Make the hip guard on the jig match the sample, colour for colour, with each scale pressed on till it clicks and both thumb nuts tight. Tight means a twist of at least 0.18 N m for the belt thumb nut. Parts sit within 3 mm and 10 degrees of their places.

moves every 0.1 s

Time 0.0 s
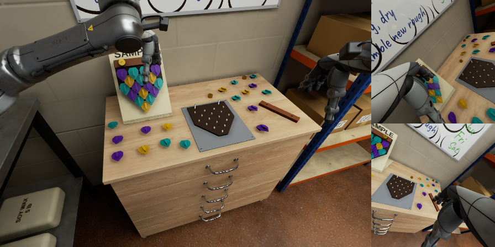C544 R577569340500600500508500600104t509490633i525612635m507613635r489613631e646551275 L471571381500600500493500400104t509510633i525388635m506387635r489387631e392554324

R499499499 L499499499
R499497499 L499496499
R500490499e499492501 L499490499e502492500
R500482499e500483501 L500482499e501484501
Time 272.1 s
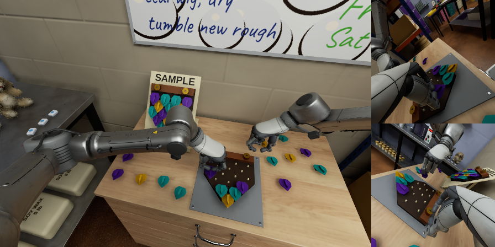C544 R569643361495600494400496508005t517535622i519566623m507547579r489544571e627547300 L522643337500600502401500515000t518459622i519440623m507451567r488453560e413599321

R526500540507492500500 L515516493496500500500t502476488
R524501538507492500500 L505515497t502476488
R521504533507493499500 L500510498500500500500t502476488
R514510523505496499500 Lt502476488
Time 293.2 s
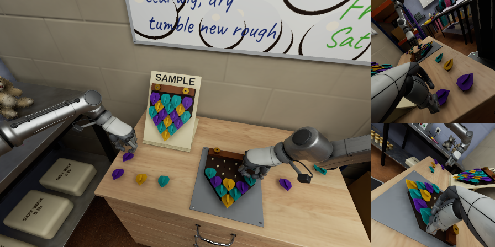C544 R556649335501600503404501528000t518540622i520558624m507549567r489547560e633541293 L439650362504600494403505523005t517464622i519433623m507454579r489457571e372584299

hold
Rm500499501
hold
hold
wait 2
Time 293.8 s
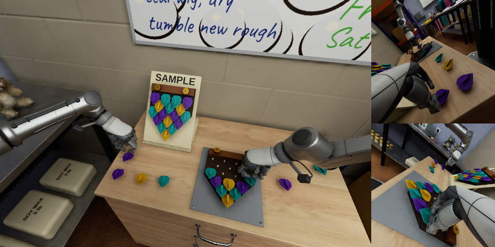C544 R556649335501600503404501528000t518541622i522558624m507548568r488547559e634542294 L439650362504600494403505523005t517464622i519433623m507454579r489457571e372584299

hold
R501499498
L501499499
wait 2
L500500499
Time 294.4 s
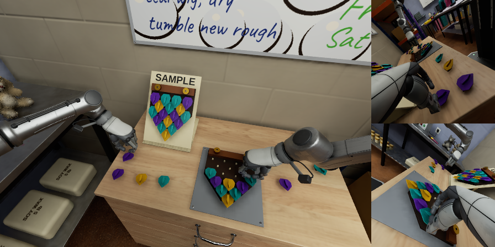C544 R557649335501600503404501528000t518541622i522558624m507548568r488547559e634542293 L439650362504600494403505523005t517464622i519433623m507454579r489457571e372584300

R500499500503505499500 L500505499500502500500
R501500500506509499500 L500510499500503500500
R501501499505507499500t503512495i500488493r501500501 L501512498
R500503498503504499500t503511496i500489495 L501512498500501500500e506504504
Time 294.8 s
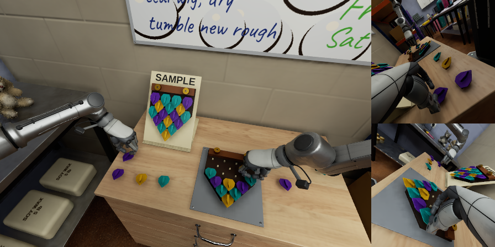C544 R557650336503600508407500537000t518540622i521558623m507548568r489547559e634541293 L439654362504600493404505526005t517464622i519433623m507454579r489457571e374587300

R499504499t503511496 L500509499
R500505499t503512495i502490495 L500505500
R500505499t503512495
R500504500t503512495
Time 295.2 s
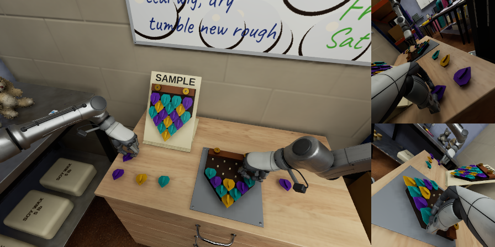C544 R557652335504600509407500538000t518540622i520558624m507548568r489547560e634543293 L439657362504600493404505526005t517464622i519433623m507454579r489457571e375588301

R501505501
R501506501t504513495i502489494
R501508501t504515494i503486492
R502509501t504518493i503484491
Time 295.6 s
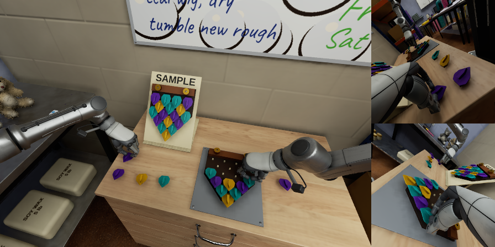C544 R557654336504600509407500538000t518540621i519558623m507548568r489547560e634545294 L439657362504600493404505526005t517464622i519433623m507454579r489457571e375588301

Rt502520492i504482489
Rt502522491i504480488
Rt503525489i505478486
Rt503525489
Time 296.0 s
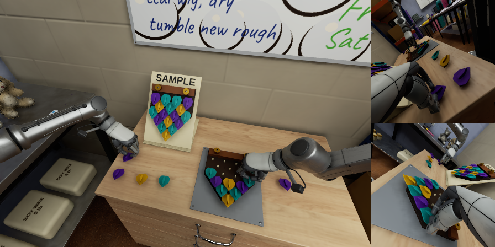C544 R557654337503600509407500538000t518540621i520558622m507548568r489547560e634545294 L439657362504600493404505526005t517464622i519433623m507454579r489457571e375588302

Rt503525489
Rt503525489
Rt503525489
Rt503525489 L501500500t500501501
Rt503525489
Rt503525489
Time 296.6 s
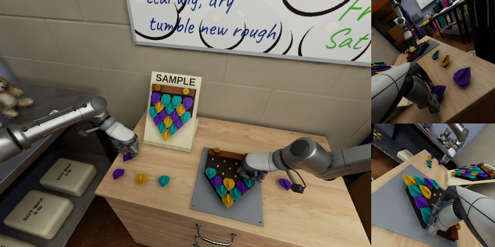C544 R557654337503600509407500538000t518539621i520558622m507548568r489547560e634545294 L440657362504600493404505526005t517464622i519433623m507454579r489457571e375588302

Rt503525489 L501500500
Rt503525489
R503506501t501513496i502488494 Lt500497500i500503500
R503504501t500501500i500499500 L501500500t501495500i500504500
